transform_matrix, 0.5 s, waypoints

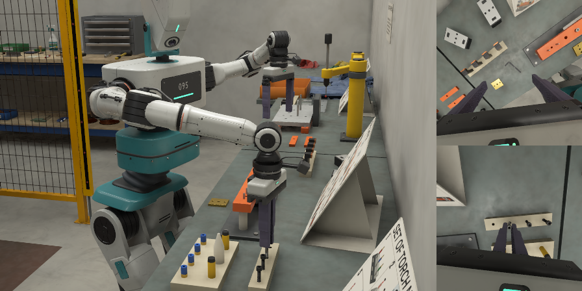R 594 -273 74, 0 0 -100, 10 -100 0, 12. L 283 387 228, 0 0 -100, -14 -99 0, 128. Base. Camera 1136 -1291 649, -53 80 -28, 83 55 -1
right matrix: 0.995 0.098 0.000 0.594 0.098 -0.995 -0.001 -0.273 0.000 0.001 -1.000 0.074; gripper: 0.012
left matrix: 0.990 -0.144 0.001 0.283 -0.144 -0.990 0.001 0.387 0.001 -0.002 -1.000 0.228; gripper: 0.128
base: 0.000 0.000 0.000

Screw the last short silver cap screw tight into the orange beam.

right matrix: 0.831 0.557 -0.003 0.541 0.557 -0.831 -0.001 -0.200 -0.003 -0.001 -1.000 0.128; gripper: 0.000
left matrix: 0.990 -0.144 0.001 0.283 -0.144 -0.990 0.001 0.387 0.001 -0.001 -1.000 0.228
